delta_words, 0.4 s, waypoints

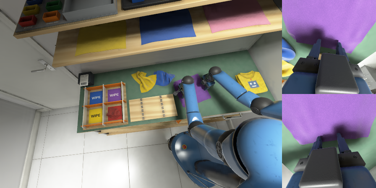R 416 1027 474, 0 100 1, -34 -1 94, 52. L 226 1015 406, 0 100 0, 37 0 -93, 53. Base. Camera 1044, -10 92 38, 99 11 0

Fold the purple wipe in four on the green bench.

R left 3 up 3 away 5 cw 2 L left 12 down 8 away 9 cw 3 B500500500
